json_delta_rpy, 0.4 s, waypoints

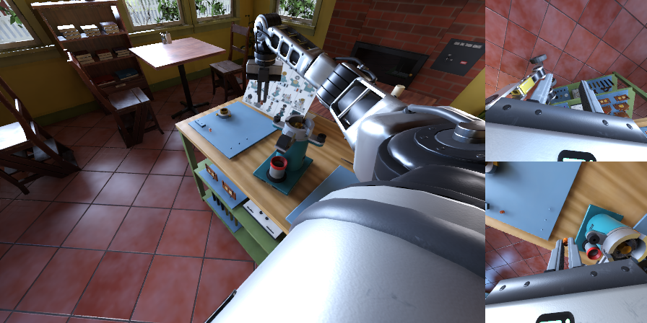R 503 -511 1030, 0 0 -100, -77 -63 0, 9. L 359 240 1003, 0 0 -100, 87 -50 0, 52. Base. Head -42 47. Camera 99 -53 1343, 51 -46 -73, -67 -74 0

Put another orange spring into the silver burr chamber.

{"right": {"position": {"x": 0.6, "y": 0.0, "z": -0.2}, "grip": 0.00}, "left": {"position": {"x": 0.3, "y": 0.0, "z": -0.1}}, "base": {"forward": -90.1, "left": 0.0, "turn_left": 0.1}}
